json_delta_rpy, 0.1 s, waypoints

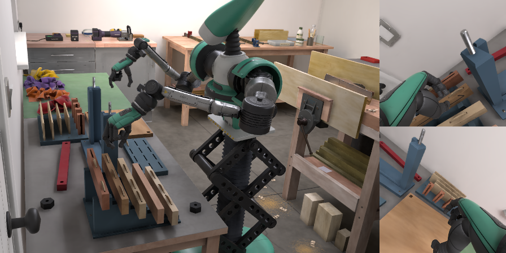R 415 -418 218, -1 1 -100, 100 2 -1, 45, tips 15 6 121, 15 88 122, 6 44 74, -10 40 66, -22 39 59. L 564 232 206, 9 -2 -100, -100 0 -9, 12, tips 16 -33 124, 23 -60 126, 7 -61 125, -10 -40 65, -22 -39 60. Base. Camera 794 1398 737, -36 -86 -36, -93 36 6

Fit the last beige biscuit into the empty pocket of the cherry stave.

{"right": {"position": {"x": 0.5, "y": 0.0, "z": -0.3}, "rotation": {"roll": 0.5, "pitch": 0.2, "yaw": 0.5}, "grip": 0.46, "thumb": {"thumb_x": -1.2, "thumb_y": -0.1, "thumb_z": 0.0}, "index": {"index_x": 0.1, "index_y": -0.5, "index_z": 0.4}, "middle": {"middle_x": 0.0, "middle_y": 0.0, "middle_z": 0.1}, "ring": {"ring_x": -0.1, "ring_y": -0.1, "ring_z": -0.9}, "little": {"little_x": 0.5, "little_y": 0.1, "little_z": -0.4}}, "left": {"position": {"x": -76.4, "y": -75.8, "z": -22.0}, "rotation": {"roll": -1.4, "pitch": 1.9, "yaw": 1.6}, "thumb": {"thumb_x": 0.0, "thumb_y": 0.2, "thumb_z": 0.0}, "index": {"index_x": 0.0, "index_y": -0.1, "index_z": 0.0}, "middle": {"middle_x": 0.0, "middle_y": -0.1, "middle_z": 0.0}, "ring": {"ring_x": 0.0, "ring_y": 0.0, "ring_z": 1.0}, "little": {"little_x": 0.3, "little_y": -0.2, "little_z": 0.0}}, "base": {"forward": -0.2, "left": 0.0, "turn_left": 0.0}}
